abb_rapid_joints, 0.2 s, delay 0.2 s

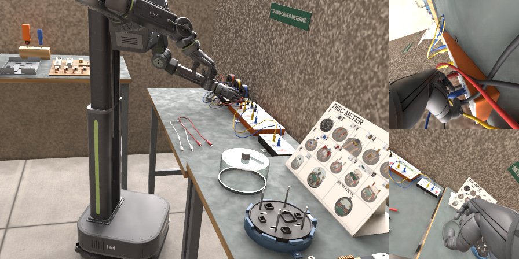R joints 21 112 -32 135 74 -37 39, 396 -343 352, 0 0 -100, 98 17 0, 12, tips 14 22 91, 14 57 92, 5 37 62, -8 34 55, -18 33 50. L joints -5 26 -5 77 -53 13 6, 532 349 58, 82 41 -41, -48 87 -10, 9, tips 14 -24 90, 15 -54 92, 6 -37 62, -8 -34 53, -18 -33 49. Torso joints 865. Base. Camera 539 -1632 731, -11 91 -40, 98 16 8
T_ROB_R: MoveAbsJ [21.1,111.8,-31.8,135.4,74.1,-37.0,39.4], vmax, fine, tool0;
T_ROB_R: g_MoveTo 12.0;
T_ROB_R: Set_thumb [14.3,22.1,90.7];
T_ROB_R: Set_index [14.3,56.7,91.8];
T_ROB_R: Set_middle [5.4,36.7,62.2];
T_ROB_R: Set_ring [-8.0,33.5,55.4];
T_ROB_R: Set_little [-17.9,32.6,50.0];
T_ROB_L: MoveAbsJ [-4.7,26.5,-4.7,77.4,-53.1,13.2,6.2], vmax, fine, tool0;
T_ROB_L: g_MoveTo 8.6;
T_ROB_L: Set_thumb [13.9,-24.4,90.3];
T_ROB_L: Set_index [14.5,-54.4,91.8];
T_ROB_L: Set_middle [5.6,-36.8,61.7];
T_ROB_L: Set_ring [-8.1,-33.9,53.1];
T_ROB_L: Set_little [-18.2,-32.8,49.4];
Set_torso [865.3];
Set_base [0.0,0.0,0.0];

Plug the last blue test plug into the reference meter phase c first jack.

T_ROB_R: MoveAbsJ [21.0,111.8,-31.7,135.4,74.1,-37.1,39.3], vmax, fine, tool0;
T_ROB_R: g_MoveTo 11.8;
T_ROB_R: Set_thumb [14.3,21.4,90.6];
T_ROB_R: Set_index [14.9,56.7,91.7];
T_ROB_R: Set_middle [5.4,36.8,62.3];
T_ROB_R: Set_little [-17.8,32.6,50.1];
T_ROB_L: MoveAbsJ [-4.6,29.4,-8.6,79.0,-53.8,9.0,8.9], vmax, fine, tool0;
T_ROB_L: g_MoveTo 9.1;
T_ROB_L: Set_thumb [15.0,-24.3,90.4];
T_ROB_L: Set_index [14.5,-54.6,91.7];
T_ROB_L: Set_middle [5.1,-36.8,62.5];
T_ROB_L: Set_ring [-8.1,-34.0,55.8];
T_ROB_L: Set_little [-17.8,-33.2,49.3];
Set_base [0.1,-0.1,0.0];
